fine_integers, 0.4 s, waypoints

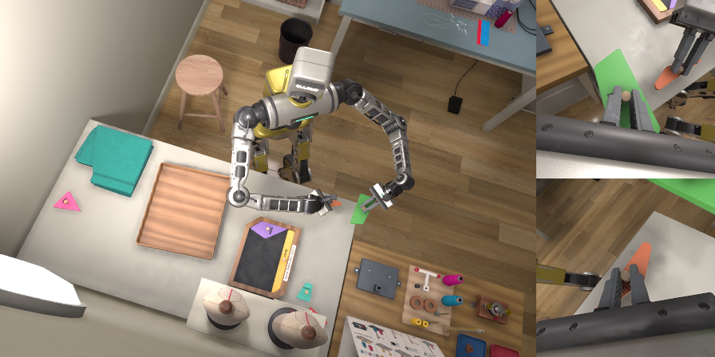R 396 67 55, -12 68 -72, 98 18 1, 13. L 487 187 104, 14 -68 -72, -98 -20 0, 13. Base. Camera 702 -506 1648, -29 20 -94, 34 94 10
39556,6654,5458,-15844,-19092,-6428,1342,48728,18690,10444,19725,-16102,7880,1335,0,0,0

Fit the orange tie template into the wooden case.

41244,2834,8888,-18545,-17080,-7509,22,48719,18686,10459,19736,-16097,7890,23,-5,-3,-1
